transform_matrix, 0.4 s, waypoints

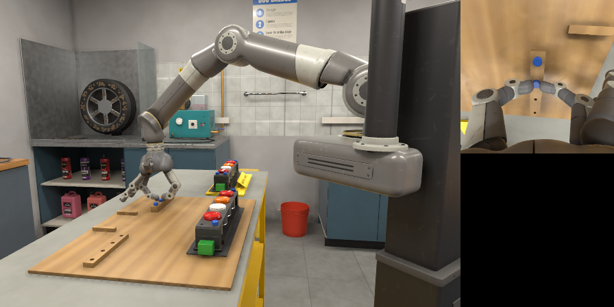R 669 302 37, -4 -4 -100, 68 74 -5, 9, tips 0 -18 158, 30 125 157, 0 14 161, -30 125 157. Base. Camera -388 689 369, 83 -54 -15, -55 -84 -1
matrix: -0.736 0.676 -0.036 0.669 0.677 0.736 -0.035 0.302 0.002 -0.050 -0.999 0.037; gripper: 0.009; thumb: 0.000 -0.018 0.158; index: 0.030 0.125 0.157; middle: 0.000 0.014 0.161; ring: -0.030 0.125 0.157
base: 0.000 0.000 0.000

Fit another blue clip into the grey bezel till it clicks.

matrix: -0.737 0.675 -0.036 0.669 0.676 0.736 -0.036 0.302 0.002 -0.051 -0.999 0.041; gripper: 0.000; thumb: 0.000 -0.010 0.153; index: 0.030 0.116 0.164; middle: 0.000 0.000 0.152; ring: -0.030 0.116 0.164
